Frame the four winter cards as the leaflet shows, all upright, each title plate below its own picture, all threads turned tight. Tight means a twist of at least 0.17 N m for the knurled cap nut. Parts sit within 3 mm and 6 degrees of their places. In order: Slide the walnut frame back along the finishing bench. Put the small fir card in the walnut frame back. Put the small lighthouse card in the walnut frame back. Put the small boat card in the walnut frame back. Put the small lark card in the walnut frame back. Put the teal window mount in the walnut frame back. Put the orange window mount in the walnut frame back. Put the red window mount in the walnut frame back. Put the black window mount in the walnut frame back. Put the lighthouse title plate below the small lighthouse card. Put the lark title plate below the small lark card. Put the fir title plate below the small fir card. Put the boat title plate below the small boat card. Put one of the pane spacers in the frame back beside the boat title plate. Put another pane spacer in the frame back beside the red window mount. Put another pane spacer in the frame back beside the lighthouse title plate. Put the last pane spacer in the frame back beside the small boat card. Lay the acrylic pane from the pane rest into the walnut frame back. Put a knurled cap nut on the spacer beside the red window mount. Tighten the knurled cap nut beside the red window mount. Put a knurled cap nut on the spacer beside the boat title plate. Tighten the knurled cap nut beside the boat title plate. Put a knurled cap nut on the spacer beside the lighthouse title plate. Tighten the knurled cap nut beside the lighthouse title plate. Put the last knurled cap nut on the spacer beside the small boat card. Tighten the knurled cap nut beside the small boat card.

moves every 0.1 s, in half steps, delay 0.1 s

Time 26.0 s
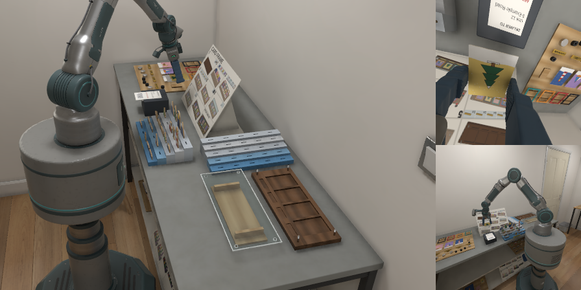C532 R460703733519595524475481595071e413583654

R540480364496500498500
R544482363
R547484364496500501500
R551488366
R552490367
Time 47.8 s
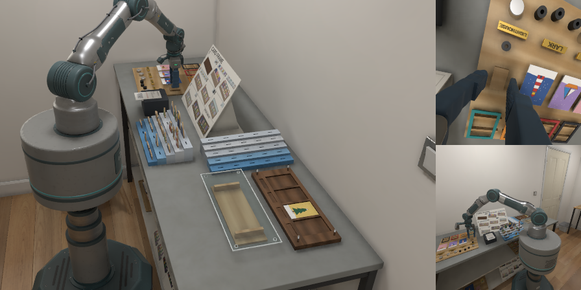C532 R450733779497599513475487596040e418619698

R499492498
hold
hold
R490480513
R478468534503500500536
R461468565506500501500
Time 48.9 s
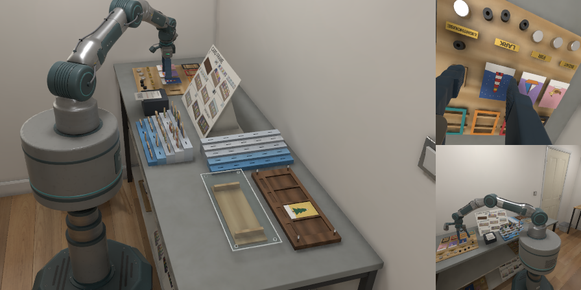C532 R438727800496599516476483596076e411628705

R489512516
R493506508
R497502502
hold
hold
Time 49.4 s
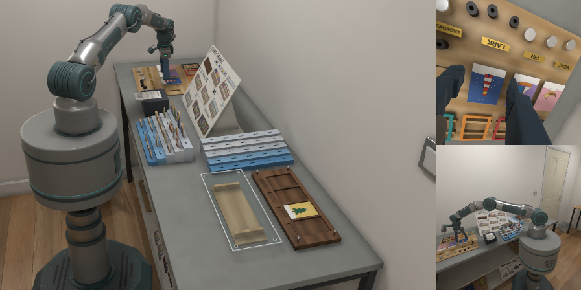C532 R436730804495598518476482595076e410634708

R498496497
hold
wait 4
R499512496
R498526494
R498534494
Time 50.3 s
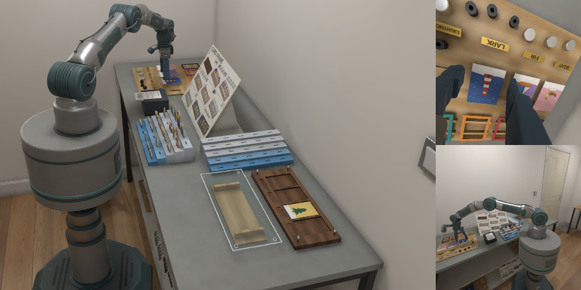C532 R436730804495598518476481595076e410634708

R499526496
R499520496
R499516496
R498510497
R499504496
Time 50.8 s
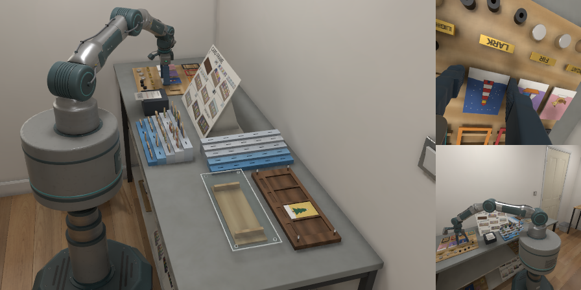C532 R436738804495598518476481595076e410638709

R499500496
hold
hold
R498496497500502500492
hold
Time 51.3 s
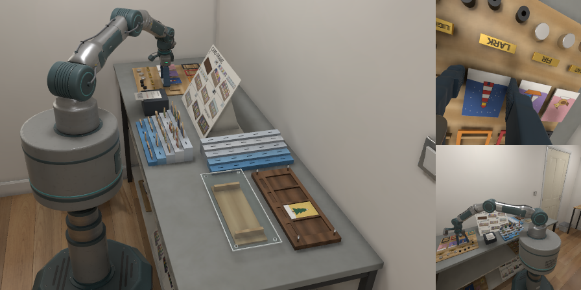C532 R436739803495598518476481595076e410638709

hold
hold
hold
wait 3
R498482497
R498466497
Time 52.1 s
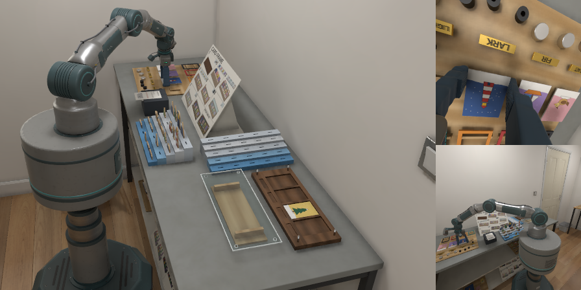C532 R436739803495598518477481595071e410638709

R499458498
R498466497
R499476498
R498482497
hold
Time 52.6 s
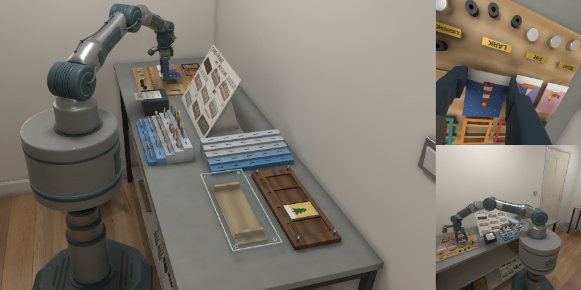C532 R436732803495598518477481595071e410634707

hold
hold
R503478485
R509458468
R519436435
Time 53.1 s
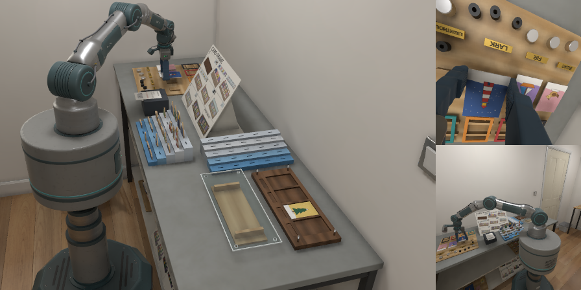C532 R437729802495598518477481595071e410632707

R525432408
R531430386
R531438379497498500500
R530446374
R529452373
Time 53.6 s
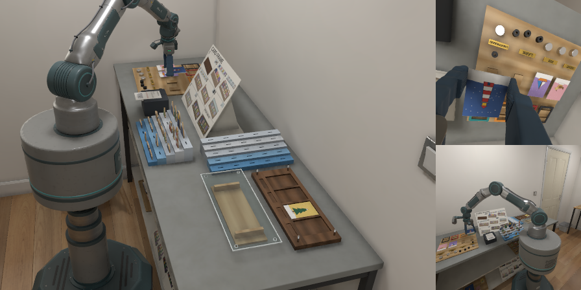C532 R444714778496598519476481595071e412605692

R531456369
R529460367
R529464367
R529468367494500499500
R529472367
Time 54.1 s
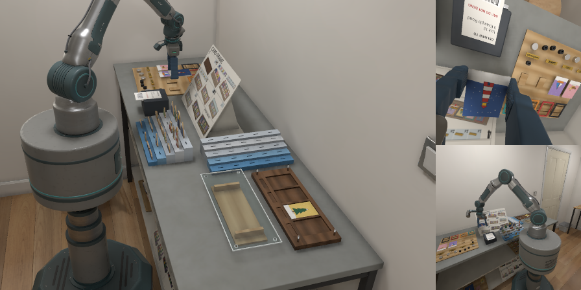C532 R452704745496598518476481595071e413585671

R529474367
R531478366
R531480366
R533484365
R534488366
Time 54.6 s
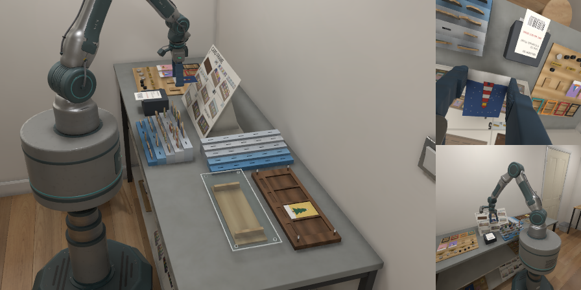C532 R460699712496598517476482595071e412574652

R537492367
R539494367496500498500
R544498366
R546502369494498499500
R550506371
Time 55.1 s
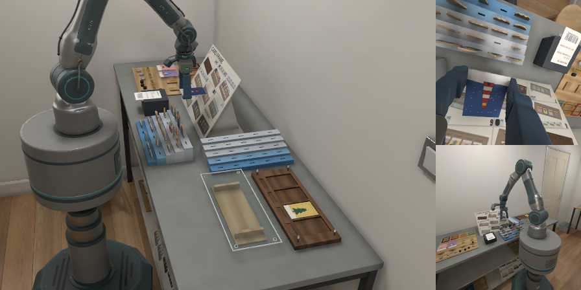C532 R470698679497599516476483596071e412569636

R554508373
R560512374
R565516378
R570520381496500498500
R574522383
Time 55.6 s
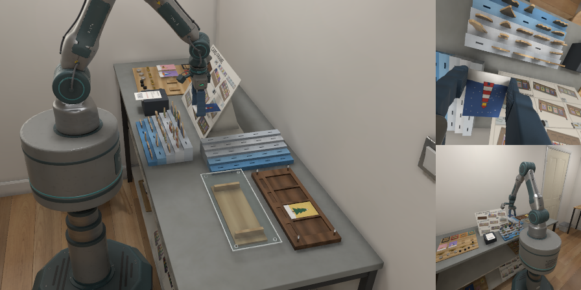C532 R485701648496599515475484596071e420571625

R581524388
R584528393
R589530399
R594532403496500498500
R598534408
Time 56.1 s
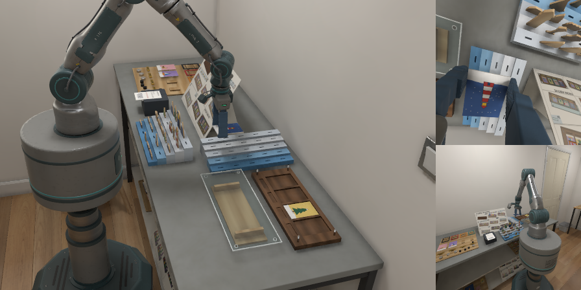C532 R509709619496599514475485596071e439582613

R602538412
R605540417
R606542422
R607546429498498497500
R603548437
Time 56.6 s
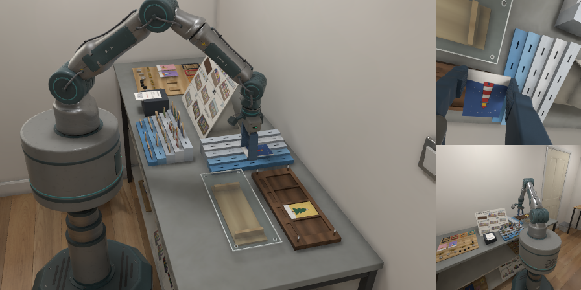C532 R532718601496599513475486596071e455597604

R587548449
R568544463
R546534478
R527526487
R514518495
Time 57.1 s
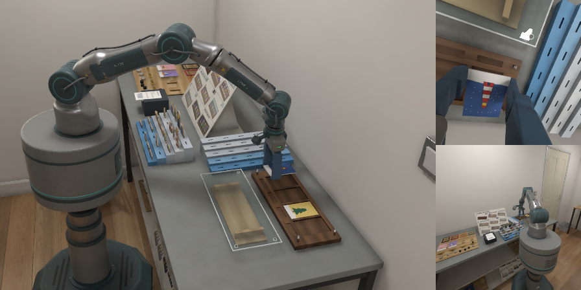C532 R550729591497599513474487596071e468620598

R506514498
hold
hold
hold
hold
hold
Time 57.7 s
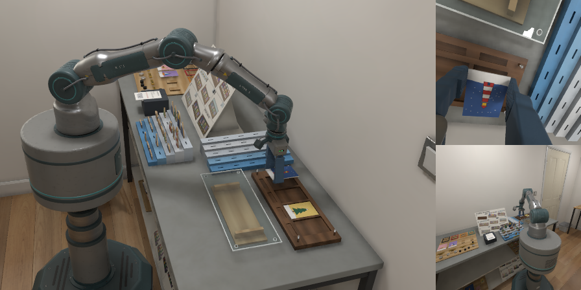C532 R552731590497599512474487596071e470624597

hold
R496498505
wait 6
R498508501
R498520501
R498526501498502501500
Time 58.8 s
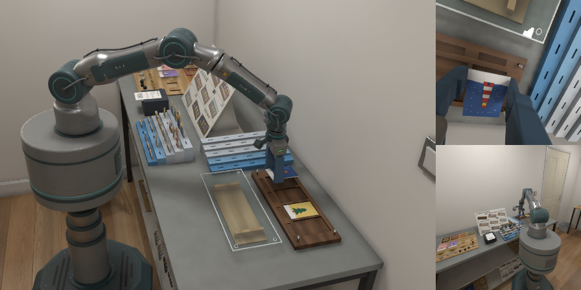C532 R552732590498599512474487596071e470624598

R498518501
R498510501
R497506502
R497504502
hold
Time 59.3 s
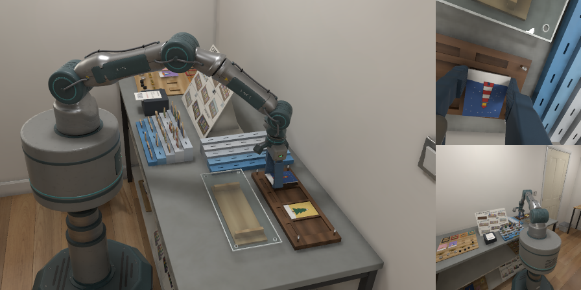C532 R552737590497599512475488596071e471627598

hold
hold
R497496500500500500503
hold
hold
hold
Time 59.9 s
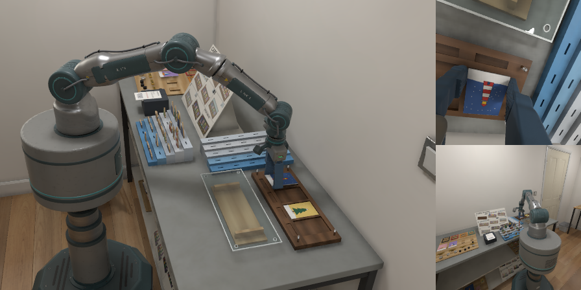C532 R552737590497599512475488596074e471627597

R504498505
R517498509
R527498512
R527496512
R519496508
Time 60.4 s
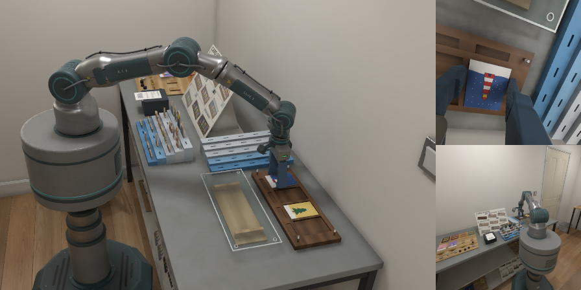C532 R556737592496599512475488596074e473633598

R514496505
R510498503
R509498498
R508496497
R505496494
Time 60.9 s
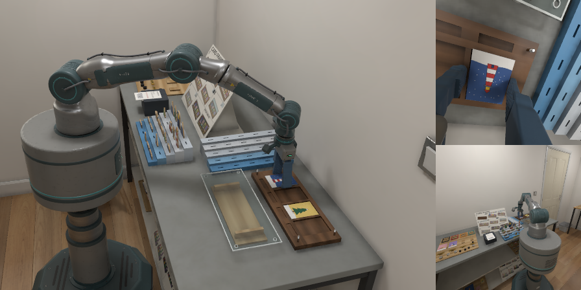C532 R559737592497599512475488596074e474636599

R503488498
R500472500
R498458501
R496458501
R496470501
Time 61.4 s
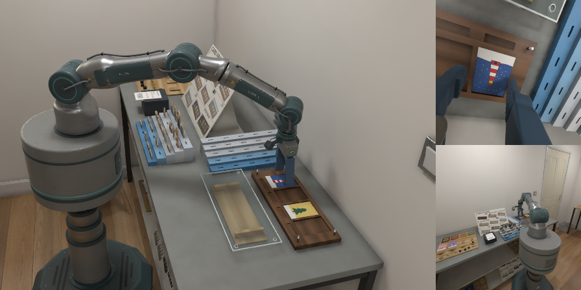C532 R560732591497599512475488596074e474636598

R498480501
R498486501
hold
hold
hold
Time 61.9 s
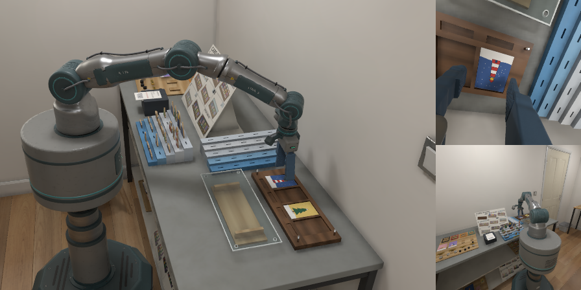C532 R560729591497599512475488596074e473633598

R489500488496498498500
R480504470493498498500
R472506453490498497500
R471510449488498497500
R478520464490498497500
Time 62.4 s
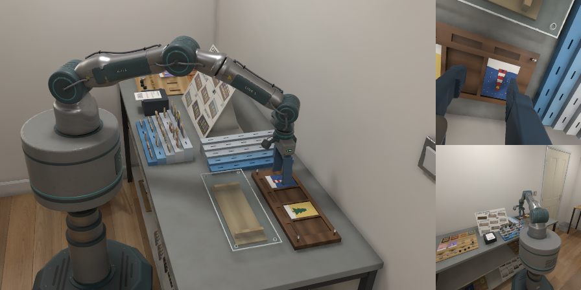C532 R557730584498600507474493596074e472630597

R487528483
R494528495497500500500
R496520498
R497510500
R498506501
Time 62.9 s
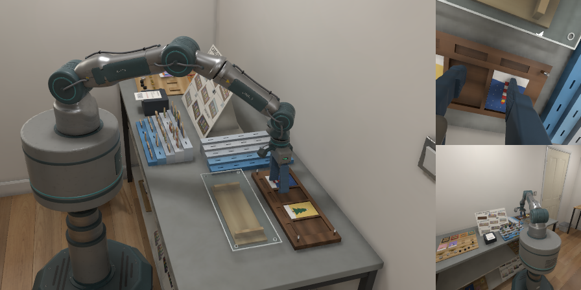C532 R555737580499600503473497596074e471629595

R501502502
R502500503
R504500505
R504496505
R501482504
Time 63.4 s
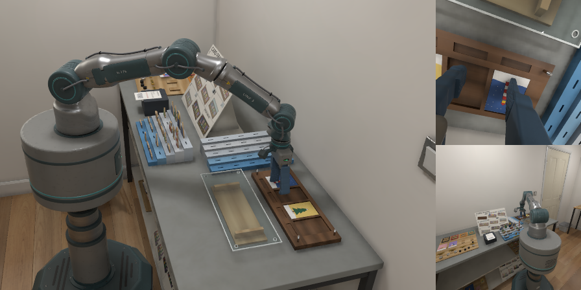C532 R556738580499600503473497596074e472631595

R500462507
R508456527506500501500
R515464546510502503500
R518476549512502503500
R512484539510502503500
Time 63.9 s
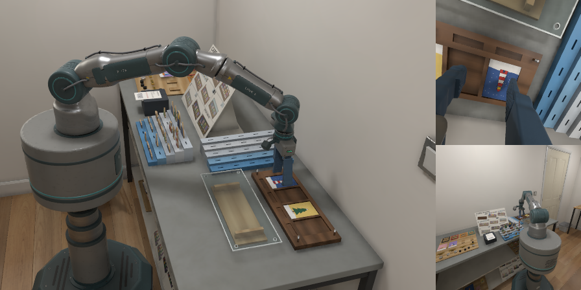C532 R558730587498600507474492596074e472630597

R508488524
R504490515503500500500
R500494510503500500500
hold
hold
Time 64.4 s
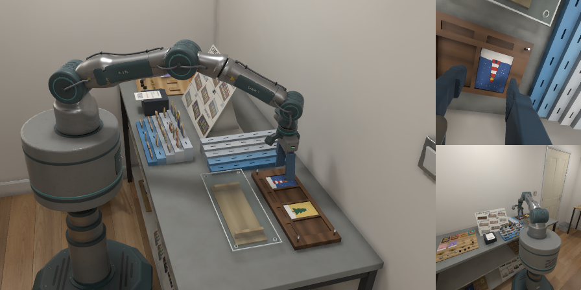C532 R560728591497599512474488596074e473633598

hold
R490480503
R480462503
R468448504
R459450506
R463464508
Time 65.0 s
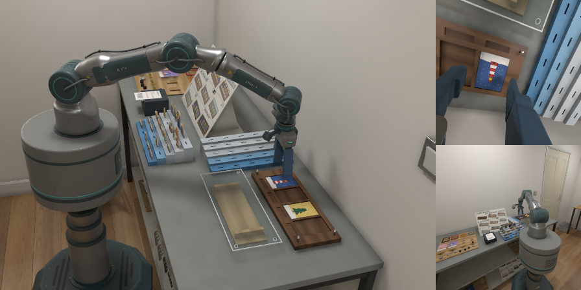C532 R556722592497599512474488596074e469622599

R472478506
R481492505
R485498504
hold
hold
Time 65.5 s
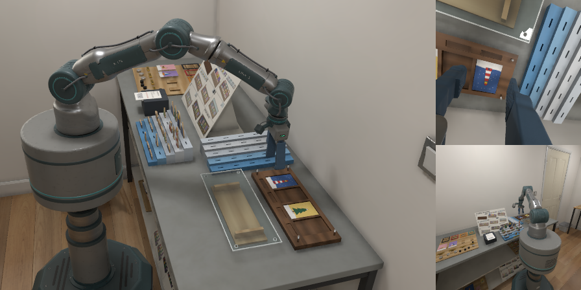C532 R551719592497599512474488596074e467616599

hold
B499504500
B498516500
B495532500
B493546500
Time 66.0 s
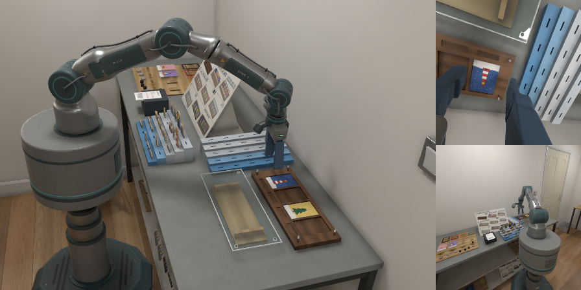C532 R550719595497599512475487596074e466616602

B491554500
B491555500
R498498497 B492548500
B495535500
B497518500
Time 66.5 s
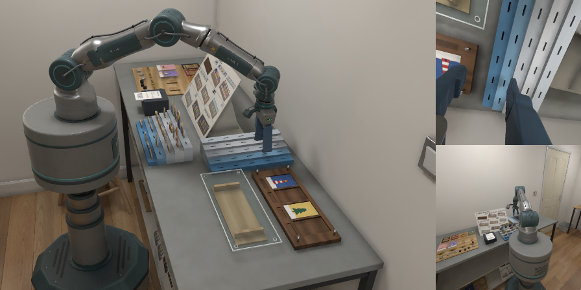C532 R543718621497599512474488596074e459616625

hold
hold
hold
hold
R490476503
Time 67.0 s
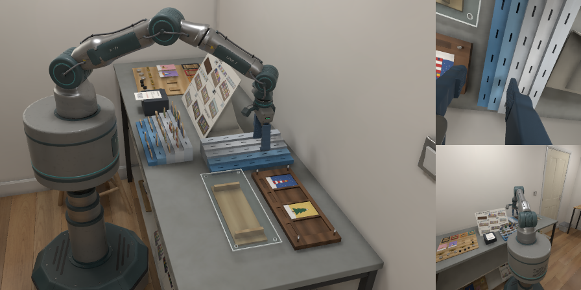C532 R542719623497599512474488596074e458616630

R478452504500500500503
R453424514500500500503
R425412527500500500503
R405416547500500500503
R394434563501500502503
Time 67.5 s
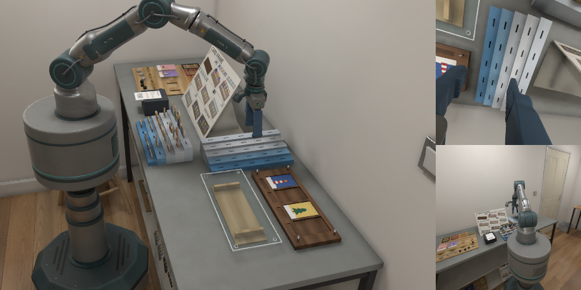C532 R532704626498599512475488596074e450603632

R395458580
R398474590
R404488601502500503500
R408498607
R415506613
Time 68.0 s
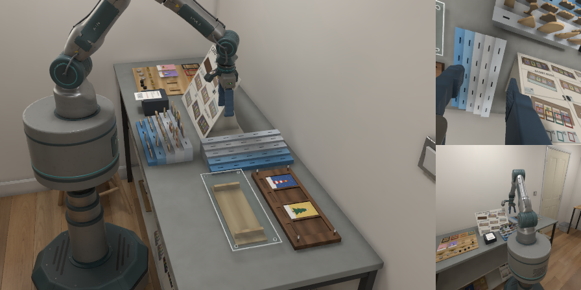C532 R507696647497599513475487596077e430582641

R420510616
R424516618
R430518619503502500500
R434522621
R437522621
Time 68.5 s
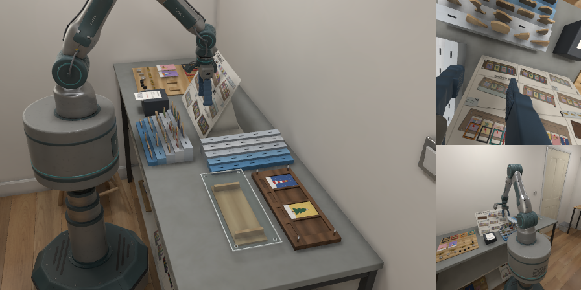C532 R486701679497599514476486596077e418574656

R439526622
R443526624504500502500
R445526625
R447526626
R450526626
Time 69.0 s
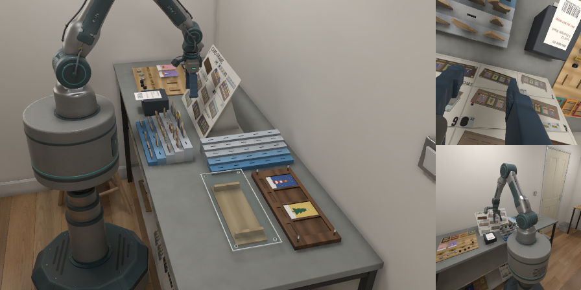C532 R473707707496599514476485596077e416575667

R454526628
R455526630
R455526630
R458524630504500499500
R460524629
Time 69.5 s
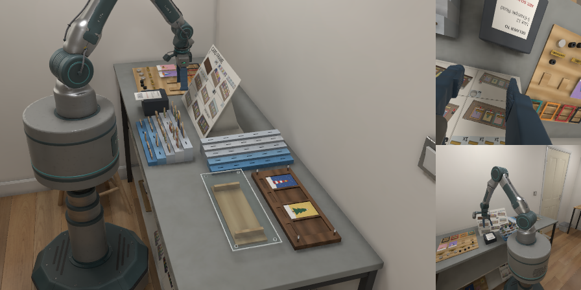C532 R462714739496599514476485596077e415580684

R461522630
R461520630
R462520632
R465518632
R466518634504500502500
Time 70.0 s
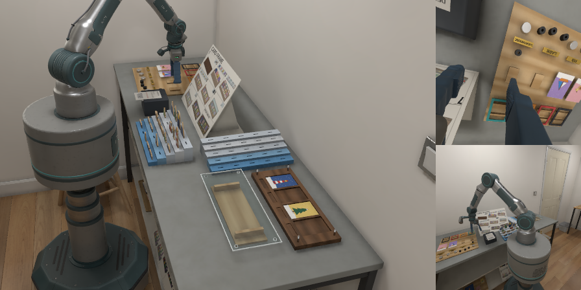C532 R452720771496599515476484596077e413591703

R466514634
R466514634
R467512635504502499500
R471514633
R471512627
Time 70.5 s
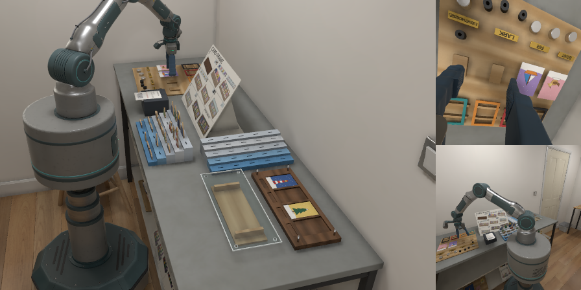C532 R443724805496599516477483596077e409607721

R477514608
R480516586
R490518556
R491518534
R498516517
